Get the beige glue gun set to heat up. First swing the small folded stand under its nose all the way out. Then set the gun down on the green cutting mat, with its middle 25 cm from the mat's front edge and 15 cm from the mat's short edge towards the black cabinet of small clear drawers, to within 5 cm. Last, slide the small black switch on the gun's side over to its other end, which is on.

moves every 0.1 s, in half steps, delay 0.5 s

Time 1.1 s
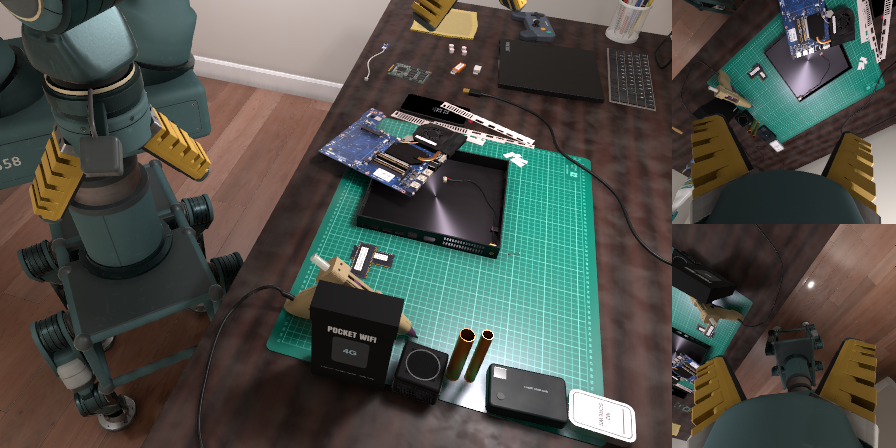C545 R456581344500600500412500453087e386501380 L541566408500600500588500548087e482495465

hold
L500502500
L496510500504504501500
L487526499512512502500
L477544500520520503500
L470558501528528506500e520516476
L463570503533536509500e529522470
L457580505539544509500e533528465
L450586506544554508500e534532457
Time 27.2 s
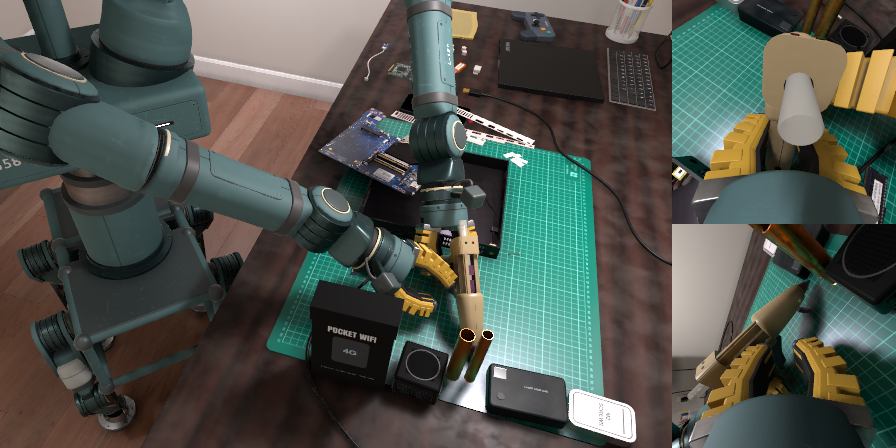C545 R540647371584552484447570452023e427578370 L548652385511570430402499483027e525562480

R478506489
R473504487 L497502497500500500533
R470492495
R470480499
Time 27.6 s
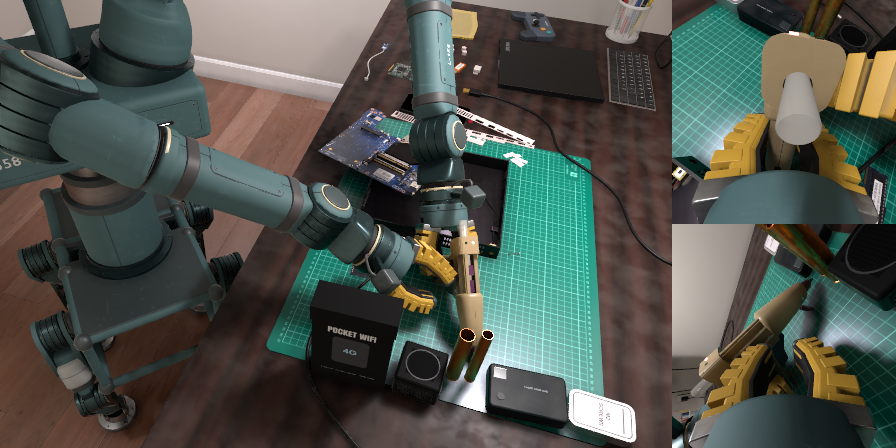C545 R540646371584552484447570452023e427577370 L548652385511570429401499483027e525562480

R469472503
R468474505
R476480506
R484486502
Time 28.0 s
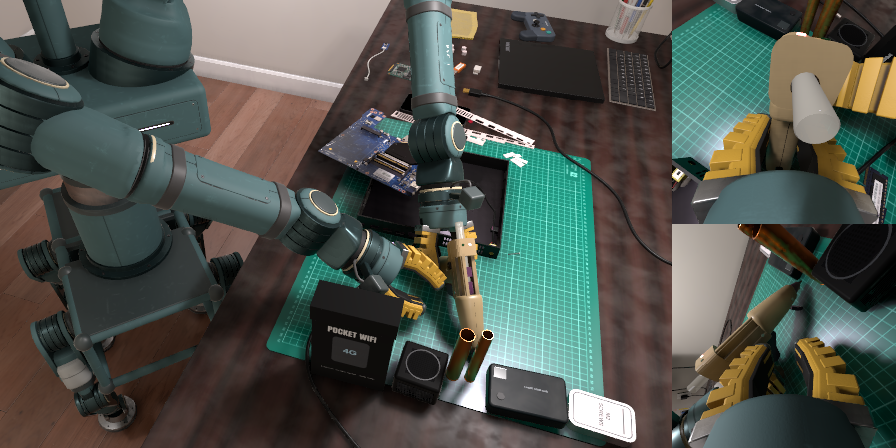C545 R535647369584552485447570452025e424577366 L547653384512570430401500483027e525562480

hold
hold
hold
R496496500 L499496504
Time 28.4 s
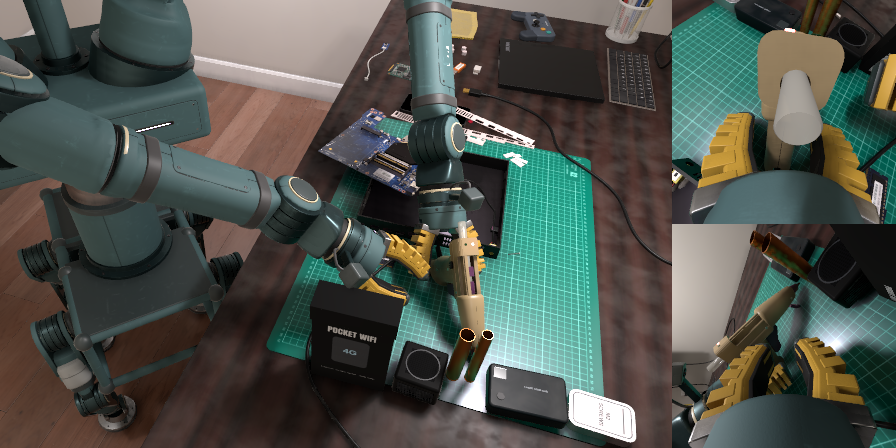C545 R528642370584552485448570452025e418571360 L547653384511570430401499483058e525562479

R490492503 L499492508
R480484503e479490483 L498484516
R472476506e474484479 L496476522
R462466504e468470477 L494468528
R456460509e467460479 L494460532
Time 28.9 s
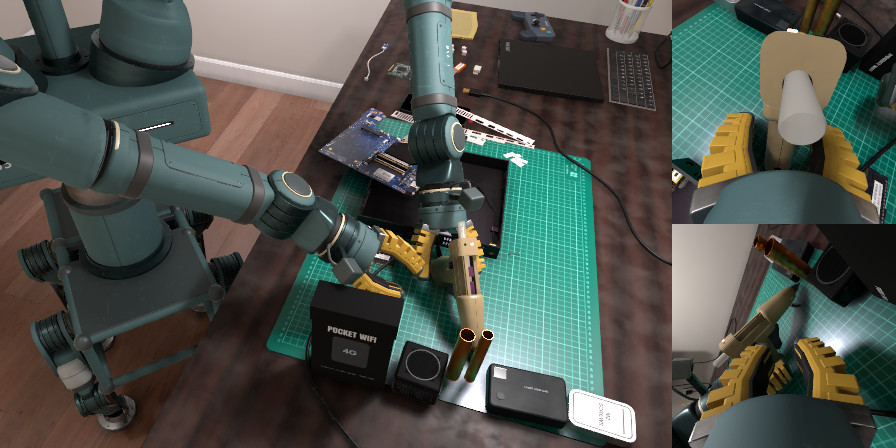C545 R528641370584552485448570452025e417570360 L547653384511570430401499484058e525562479

R452460507e463456479 L494452536
R451458509 L494440538
R450458508 L494432543
R453458510 L493428540
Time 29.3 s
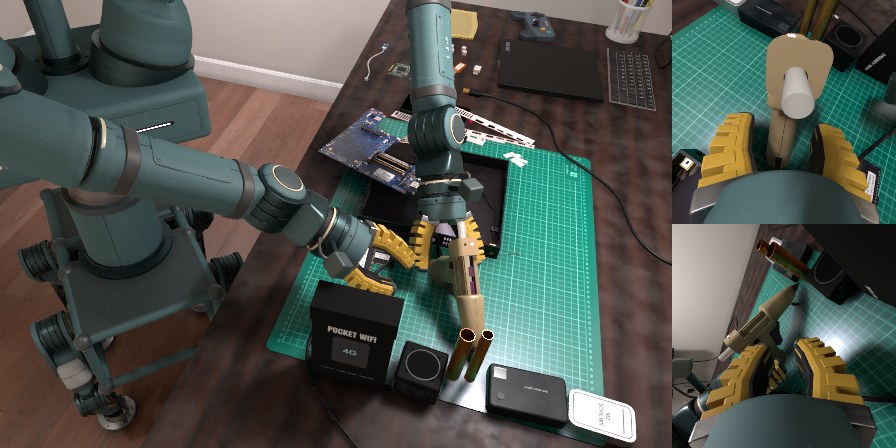C545 R523637371584552485448570452025e413566356 L547649388511570430401499483058e524557484

R461466506 L494436536
R468472505 L495446530
R477480504 L498462523
R486488503 L498476512
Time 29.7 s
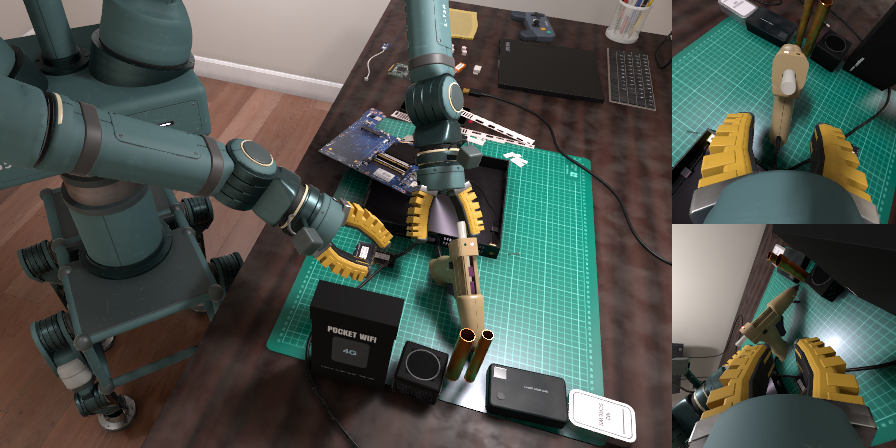C545 R514630372584552485448570452025e407559353 L546640394512570430401499483058e521548488

L500490504
hold
R500500500 L500500500
hold
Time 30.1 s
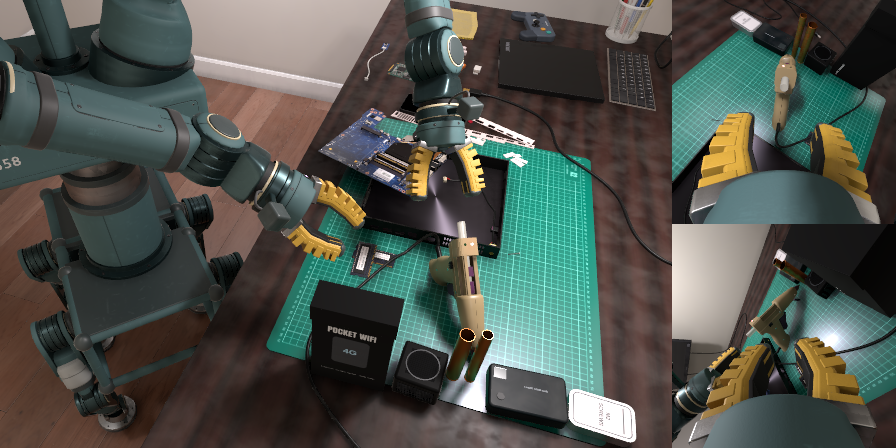C545 R506622374584552485448570452025e400552351 L544627402512570430401500483058e514532490

hold
hold
hold
hold
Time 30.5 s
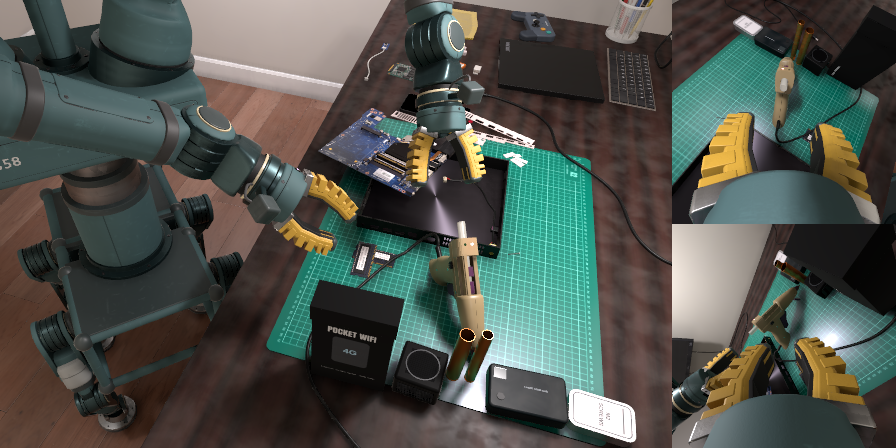C545 R504621374584552485448570452025e399550350 L544624404511570430401499483058e512528490

hold
hold
hold
hold
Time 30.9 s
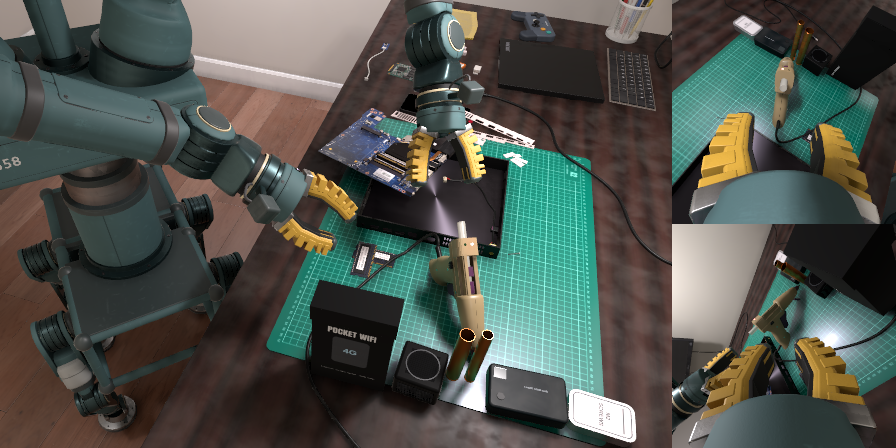C545 R504621374584552485448570452025e399550350 L544624404511570430401499483058e512528490

hold
hold
hold
hold
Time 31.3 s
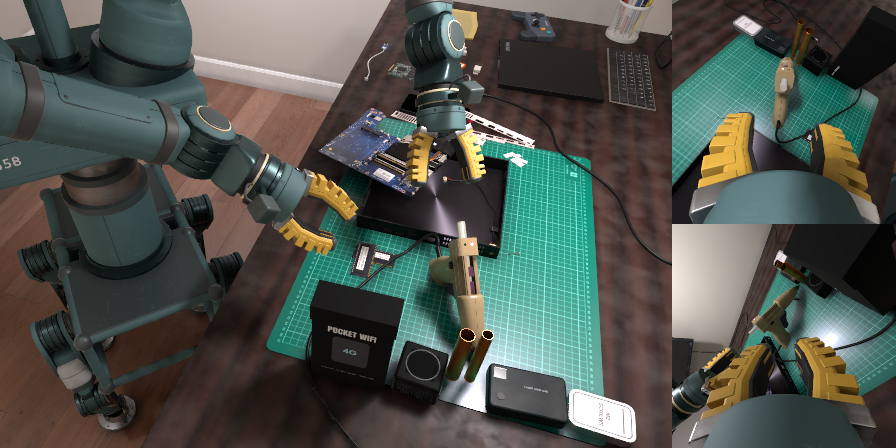C545 R504621374584552485448570452025e399550350 L544624404511570430401499483058e512528490

done
